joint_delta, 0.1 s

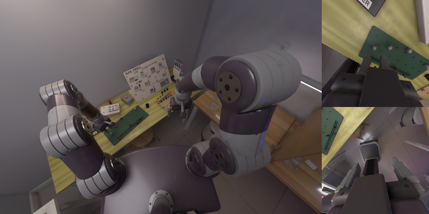R joints -9 -5 23 125 0 37 9, 317 -150 1115, 0 0 -100, 0 -100 0, 94. L joints 23 39 38 93 -1 11 36, 380 323 881, 0 0 -100, 85 -53 -1, 28. Torso joints 814. Base. Camera 11 -10 1676, 54 -8 -84, -14 -99 0

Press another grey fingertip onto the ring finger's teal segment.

R500499500501500500499500 L499540508474518475481500 B500500500
